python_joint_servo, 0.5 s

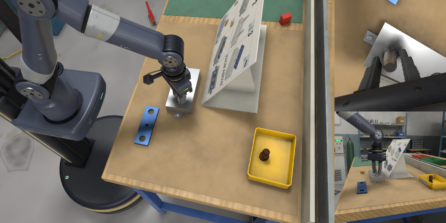R joints -11 37 87 0 56 -35, 508 85 921, -1 0 -100, -72 70 0, 34. Torso joints 495. Base. Camera 694 -374 1678, -24 45 -86, 96 24 -15
arm.servo_j([-0.188, 0.645, 1.522, -0.004, 0.980, -0.610])
arm.gripper.move(0.034)
torso.move(0.495)
base.move(0.000, 0.000, 0.000)

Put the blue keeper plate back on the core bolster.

arm.servo_j([-0.144, 0.518, 1.571, -0.006, 1.058, -0.818])
arm.gripper.move(0.070)
base.move(0.000, 0.000, 0.001)
